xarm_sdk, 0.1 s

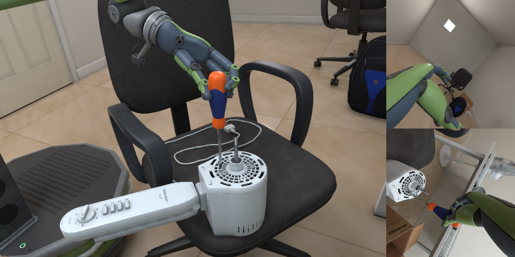R -10 -735 774, -71 -64 -31, 71 -66 -24, 21, tips 28 48 145, 23 87 145, 6 79 147. L 533 -87 1014, 38 -88 -27, -92 -36 -12, 118, tips 15 27 141, 23 -110 144, 6 -110 144. Camera -432 -980 987, 72 47 -52, 50 -86 -10
right.set_servo_cartesian([-9.7, -735.0, 773.8, -141.7, 67.0, 82.7])
right.set_gripper_position(149)
right.move_thumb(27.9, 47.7, 145.3)
right.move_index(22.8, 87.5, 145.4)
right.move_middle(6.3, 79.4, 147.0)
left.set_servo_cartesian([532.8, -86.7, 1014.3, -156.7, -72.8, -90.9])
left.set_gripper_position(850)
left.move_thumb(15.1, 27.5, 140.9)
left.move_index(23.2, -110.2, 143.8)
left.move_middle(6.1, -110.3, 143.7)

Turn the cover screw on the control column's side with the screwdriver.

right.set_servo_cartesian([-3.2, -727.3, 769.7, -142.8, 67.1, 61.0])
right.set_gripper_position(41)
right.move_thumb(28.0, 86.0, 131.2)
right.move_index(22.6, 62.7, 141.9)
right.move_middle(6.1, 63.2, 142.4)
left.set_servo_cartesian([532.6, -86.6, 1014.1, -156.8, -72.9, -90.9])
